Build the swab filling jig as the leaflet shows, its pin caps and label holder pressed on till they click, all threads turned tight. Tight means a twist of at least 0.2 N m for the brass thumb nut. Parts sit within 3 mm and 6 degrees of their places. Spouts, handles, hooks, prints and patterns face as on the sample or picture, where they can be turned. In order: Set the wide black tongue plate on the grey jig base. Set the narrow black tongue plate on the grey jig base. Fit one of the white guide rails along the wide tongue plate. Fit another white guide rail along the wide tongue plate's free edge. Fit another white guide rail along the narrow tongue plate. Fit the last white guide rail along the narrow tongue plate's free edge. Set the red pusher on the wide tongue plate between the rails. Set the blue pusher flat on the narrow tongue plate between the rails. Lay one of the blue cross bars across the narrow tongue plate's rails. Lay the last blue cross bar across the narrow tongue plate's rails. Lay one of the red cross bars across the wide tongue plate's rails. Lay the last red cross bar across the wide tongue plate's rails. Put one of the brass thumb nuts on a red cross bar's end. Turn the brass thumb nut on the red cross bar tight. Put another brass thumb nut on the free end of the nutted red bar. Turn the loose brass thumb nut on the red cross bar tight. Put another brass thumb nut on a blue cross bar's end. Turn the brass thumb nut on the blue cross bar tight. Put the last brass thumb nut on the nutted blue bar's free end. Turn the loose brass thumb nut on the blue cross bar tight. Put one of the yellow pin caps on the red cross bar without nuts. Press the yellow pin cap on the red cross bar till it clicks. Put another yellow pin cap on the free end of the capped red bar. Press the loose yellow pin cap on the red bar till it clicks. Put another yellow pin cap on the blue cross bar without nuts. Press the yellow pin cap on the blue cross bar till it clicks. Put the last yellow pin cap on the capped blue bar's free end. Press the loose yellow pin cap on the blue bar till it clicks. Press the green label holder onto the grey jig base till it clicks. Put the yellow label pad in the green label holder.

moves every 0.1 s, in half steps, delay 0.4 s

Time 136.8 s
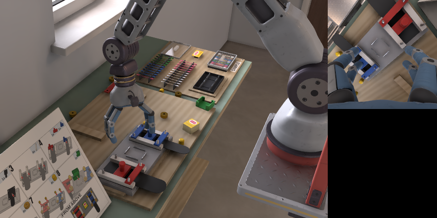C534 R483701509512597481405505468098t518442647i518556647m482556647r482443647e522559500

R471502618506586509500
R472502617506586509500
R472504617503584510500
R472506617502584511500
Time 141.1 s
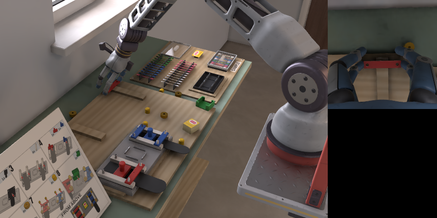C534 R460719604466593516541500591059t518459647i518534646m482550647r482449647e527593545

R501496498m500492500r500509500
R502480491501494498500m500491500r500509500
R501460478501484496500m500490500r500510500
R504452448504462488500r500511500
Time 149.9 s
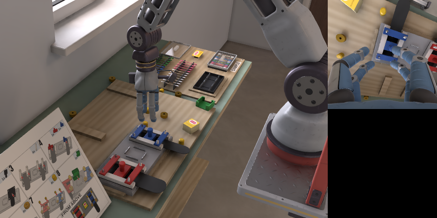C534 R498701534509599489491490401044t518466647i518526647m482525647r482473647e531557513

R528540556506488505500t500502500i500499500m500499500r500501500
R516536532506494502500t500505499i500495499m500495499r500505499
R506524512t500502500i500502500m500503500r500498500
R502508504r500497501
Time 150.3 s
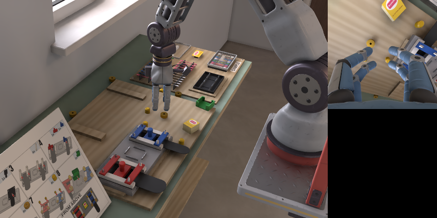C534 R507706554502600497505497400031t518473646i518520646m482520646r482479646e538558524

Ri500505501m500505501
hold
R500502500t500501500i500499500m500499500r500501500
R500510500t500504500i500495500m500496500r500505500
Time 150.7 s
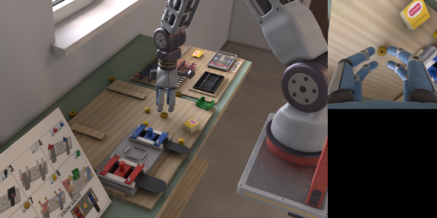C534 R510712560500600500509500400026t518477646i518519646m482519646r482480646e538563531

R500522500t500504500
R502530501t500504500i500496500m500496500r500504500
R502530501i500496499m500497499r500504499
R500528500t500505498i500491497m500492497r500509497
R500526500t500502500i500498500m500498500r500502500
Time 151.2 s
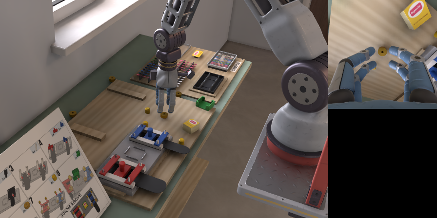C534 R510713560500600500509500400027t518478646i518521647m482522646r482479647e538564531

R500516500
R500506500t500503499i500496499m500496499r500504499
Rt500501501i500501501m500500501r500499501
Rt500503501i500498501m500497501r500502501
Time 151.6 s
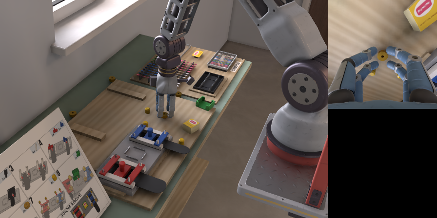C534 R511719560500600500509500400016t518483646i518515646m482516645r482485646e535568534

Rt500502501i500498501r500502501
Rt500505500i500496500m500496500r500504500
Rt500505500i500495500m500495500r500505500
Rt500505500i500495500m500495500r500505500
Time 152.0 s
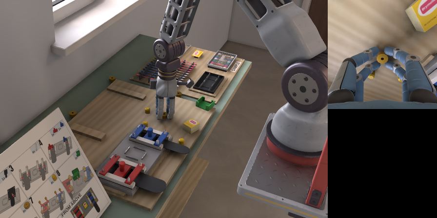C534 R511721560500600500509500400010t518486645i518512645m482513645r482488645e534570535

Rt500505500i500495500m500496500r500505500
Rt500505500m500495500r500505500
Rt500503499i500496498m500496498r500504498
Rt500506496i500490495m500491495r500509495
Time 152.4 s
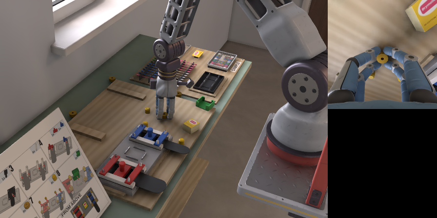C534 R511721560500600500509500400003t518490647i518509647m482511646r482490647e534570535

Rt500509494i500485492m500486492r500514492
Rt500510495i500484492m500485493r500515493
R500488497500498500500i500485493m500486494
R499468492500496500500
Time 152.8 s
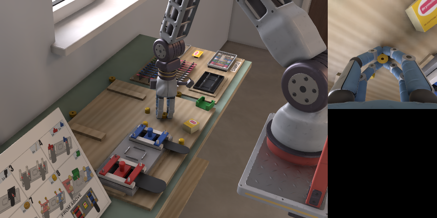C534 R511721560500600500509500400000t519494647i518507647m482507647r482494647e534570535

R492450471500490500500
R485444444500482500500
R477448418500474500500
R474458405500468500500
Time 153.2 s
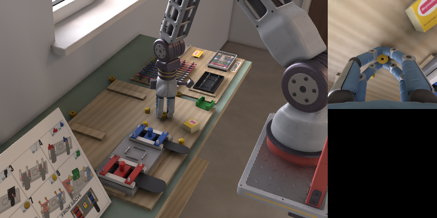C534 R511721560500600500510500400000t519494646i518505646m482506646r482495646e535570534

R471470398500466500500
R472476394498464499500
R470482393498464499500
R469486392497464500500
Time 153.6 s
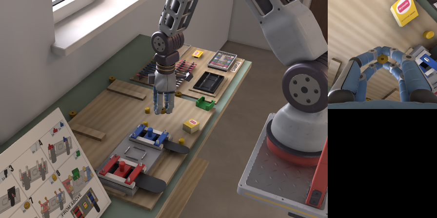C534 R508710550500600501521500402000t519494646i518505646m482506646r482495646e536560524

R470490393499464502500
R470492393500464500500
R470494393500464500500
R468496393497466500500
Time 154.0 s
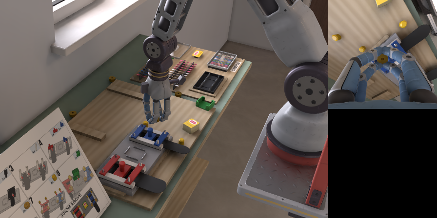C534 R501705528500600501545500411000t519494646i518505646m482506646r482495646e532554509

R468500393497464500500
R468502393500464500500
R471506396500464500500
R473510400497468500500
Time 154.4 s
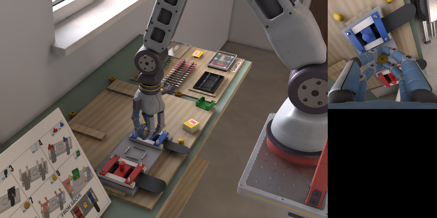C534 R495703506500600501566501425000t519494646i518505646m482506646r482495646e529552494

R476514415497472500500
R482518437500480500500
R489516464500488500500
R496510485
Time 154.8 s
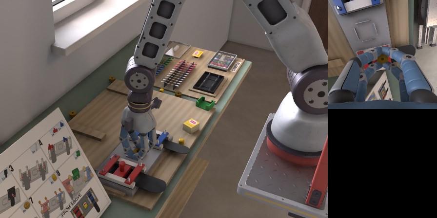C534 R488703483500600501583500445000t519494646i518505646m482506646r482495646e525553479

R498502496
hold
hold
hold
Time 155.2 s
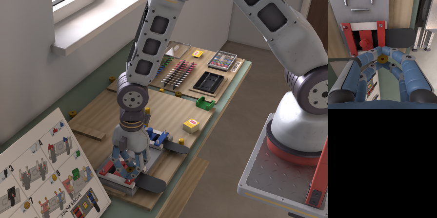C534 R485707470500600501591500458000t519494646i518505646m482506646r482495646e521556470

R497504500
R497508500
R498510499
R500508500
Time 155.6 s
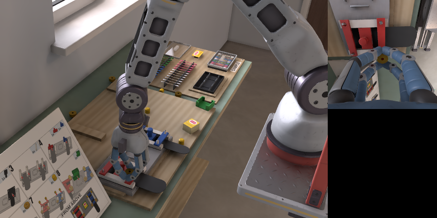C534 R484707469500600500591500458000t519494646i518505646m482506646r482495646e521556470

R500510500
R500510500
R500510500
R500508500
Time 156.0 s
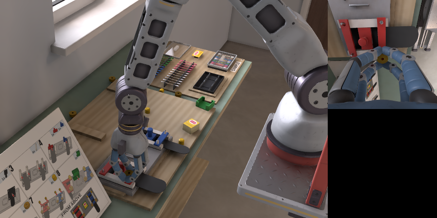C534 R484708469500600500591500458000t519494646i518505646m482506646r482495646e519557470

hold
Rt500508496i500487494m500488494r500512494
Rt500506498i500490496m500491496r500510496
hold
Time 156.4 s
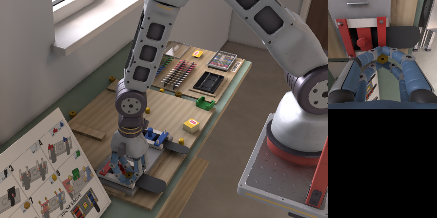C534 R484710469500600500591500458000t519494646i518505646m482506646r482495646e518559470

R500500500500522500500t500508496i500487494m500488494r500512494
R500500500500564500500t500509495i500486493m500487494r500513493
R500500500500598500500r500514493
R500500500500612500500r500511495
R500500500500612500500t500508496i500488494m500487494r500512494
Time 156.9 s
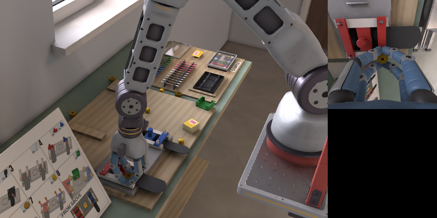C534 R484711469500600500590500457000t519494647i518506646m482506646r482495646e518559470

R500500500500612500500t500510496i500486493m500485493r500513493
R500500500500612500500t500511495i500485492m500484492r500515492
R500500500500612500500i500484491m500483491
R500500500500612500500t499513493i500483491m500482490r500516491
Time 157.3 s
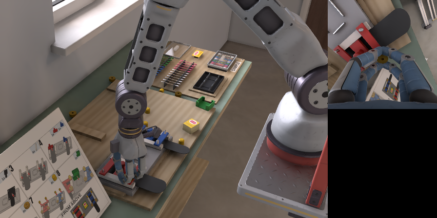C534 R484711469500600500544500410000t519496645i518503645m482505645r482497645e518559470

R500500500500612500500
R500500500499612502500
R502500501499612502500
R502500501500614500500
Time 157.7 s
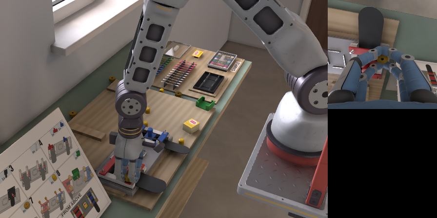C534 R484711469500600500467500406000t519495646i518502645m482505646r482498645e518559470

R500500500498614499500
R500500500500612500500
R500500500500612500500
R500500500500612500500
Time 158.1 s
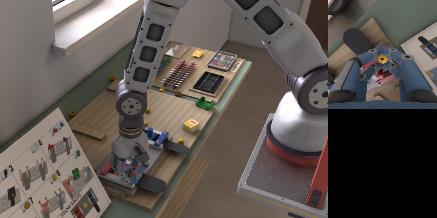C534 R484711469500600500409500458000t519495646i518502645m482506646r482498645e518559470

R499500502500612500500t500513494i500484492m500482491r500515492
R500500500500612500500t500515493i500482490m500480490r500517491
R500500500500612500500
R500500500500612500500
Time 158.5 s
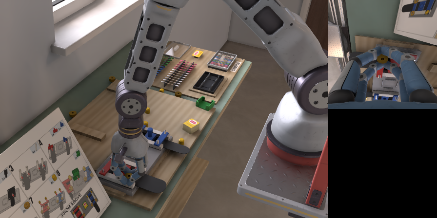C534 R484711469500600500407500536000t518493647i518503646m482507646r482497645e518559470

R500500500500612500500
R500500500500612500500
R500500500500614500500
R500500500500614500500
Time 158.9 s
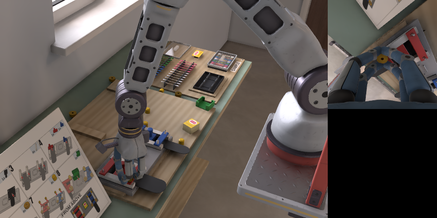C534 R484711469500600500460500592000t519493647i518503646m482507646r482497645e518559470

R500500500500612500500
R500500500500612500500t500513493i500485492m500482491r500515492
R500500500500612500500t500505496i500495496m500491495r500505496
R500500500500588500500t500497499i500506500m500502499r500494500
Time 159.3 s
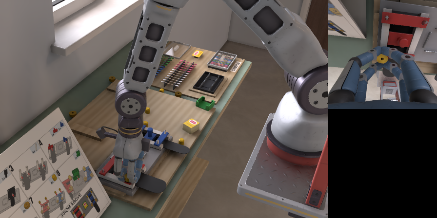C534 R484711469500600500538500592000t519493647i518503646m482507646r482497645e518559470

R500500500500546500500t500494500i500510501m500506500r500490501
hold
Ri500507502r500493502
Ri500503501r500497501
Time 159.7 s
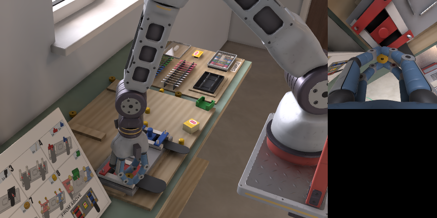C534 R484711469500600500592500538000t519492646i518504645m482507646r482496645e518559470

R500498500500474500500i500501500r500499500
R500496500500426500500
R500496500500390500500
R500496500502376501500
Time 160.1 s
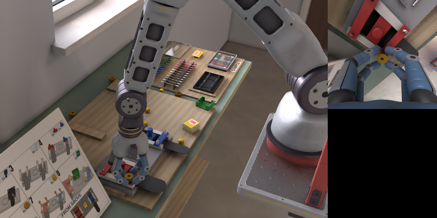C534 R484711469500600500596500527010t519487647i518513647m482513646r482486646e518559470

R500496500502374501500
R500496500500374500500
R499498502500376500500
R500500500500376500500
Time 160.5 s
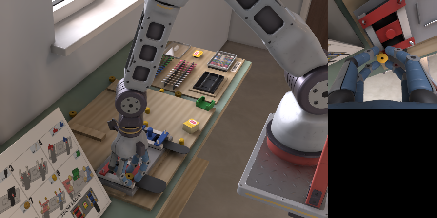C534 R484710469500600500568500574011t519487647i518514647m482513646r482486646e518559470

R500500500500374500500
R500500500500374500500
R500500500500376500500
R500500500500376500500
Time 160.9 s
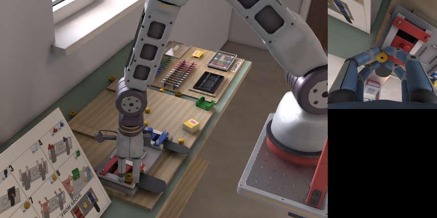C534 R484709469500600500485500599011t519487647i518514647m482513646r482486646e519558470

R500500500500374500500
R500500500500374500500
R500500500500374500500
R500500500500374500500
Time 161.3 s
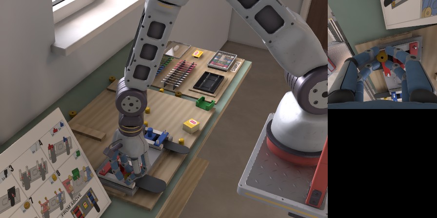C534 R484710469500600500414500551011t519487647i518514647m482513646r482486646e519558470

R500500500502374501500
R500500500502374501500
R500500500500374500500
R500500500501376498500
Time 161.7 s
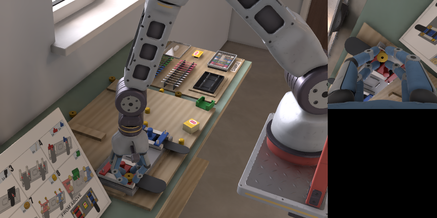C534 R484709469500600499406500465011t519487647i518514647m482513646r482486646e519558470

R500500500500376500500
R500500500500374500500
R500502500500374500500t500504500i500497500m500497500r500503500
R500504500502374501500t500505500i500495500m500495500r500504500
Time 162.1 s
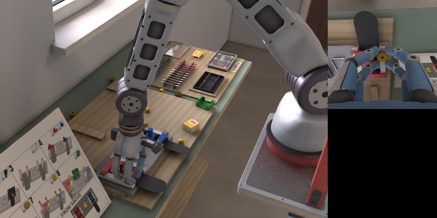C534 R484709469500600500468500405011t519487647i518514647m482513646r482486646e519558470

R500506500502374501500t500505500
R500506500500374500500t500505500i500495500m500495500r500504500
R500506500500402500500t500505500i500495500m500495500r500504500
R500502500500450500500i500495500m500501500r500504500
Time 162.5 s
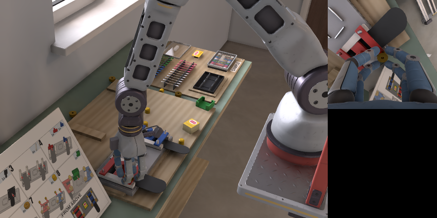C534 R484710469500600500554500416008t519489647i518513647m482512646r482487646e519558470

Rt500499500m500501500r500504500
R500500500500498500500t500504498i500494497m500495498r500504498
Rt500508496i500489495m500488496r500508496
hold
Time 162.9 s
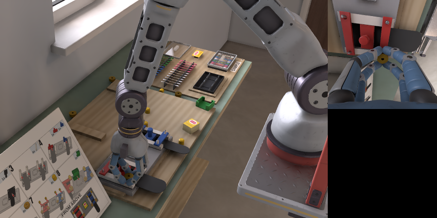C534 R484711469500600500597500476000t519494647i518508647m482507647r482492646e518559470

R500500500500526500500m500490496
R500500500500570500500t500509496i500488494m500489494r500510495
R500500500500602500500t500510495i500487493m500487493r500512494
R500500500500614500500t500511495i500486493m500486493
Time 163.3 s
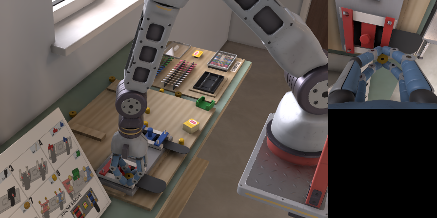C534 R484711469500600500598500479000t519494647i518506647m482506646r482494646e518559470

R500500500500618500500t500512494i500484492m500484492r500514493
R499498502500618500500t500513494i500482491m500482491r500516492
R499498502500616500500t499515493i500480490m500480490r500518491
R500500500500616500500
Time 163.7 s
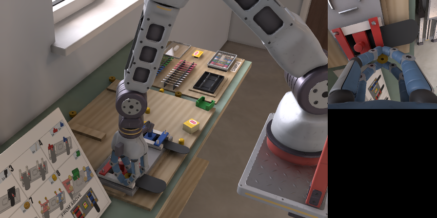C534 R484711469500600500575500433000t519495647i518506646m482505646r482494646e518559470

R500500500500618500500i500480489r500517491
R500500500500618500500
R500500500499618502500
R500500500499616502500
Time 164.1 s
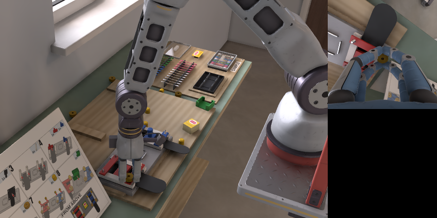C534 R484711469500600500501500400000t519495647i518506647m482505646r482495645e518559470

R500500500498616499500
R500500500498616499500
R500500500500618500500
R500500500500618500500
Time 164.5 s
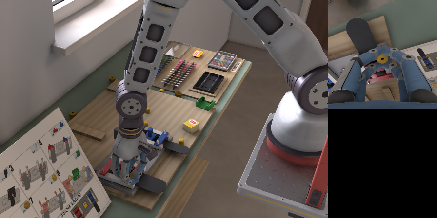C534 R484711469500600500427500432000t519495647i518506647m482505646r482494645e518559470

R500500500500618500500
R500498500500616500500
R500500500500616500500
R500500500500616500500
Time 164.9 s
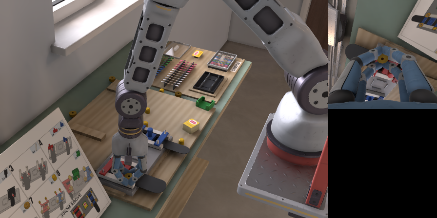C534 R484711469500600500400500508000t519495647i518506646m482505646r482494645e518559470

R500500500500618500500
R500500500500618500500
R500500500500618500500
R500498500500616500500
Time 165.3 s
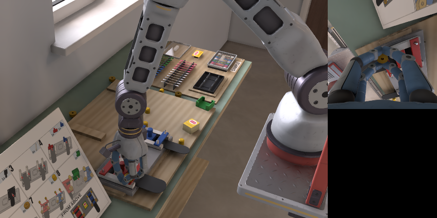C534 R484711469500600500438500579000t519495647i518506646m482505646r482494645e518559470

R500498500500616500500
R500500500500616500500
R500500500500618500500t500512493i500483491m500483491r500515492
R500500500500618500500t500504496i500492495m500493495r500506496
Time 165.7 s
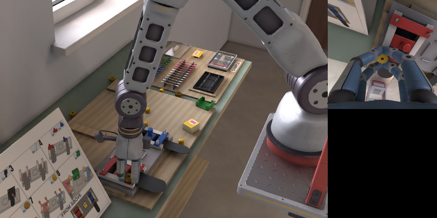C534 R484711469500600500517500599000t518495647i518506646m482505646r482494645e518559470

R500498500500592500500t500495499i500503499m500504499r500496500
R500498500500548500500t500492500i500508500m500508500r500492501
hold
Ri500506501m500505501
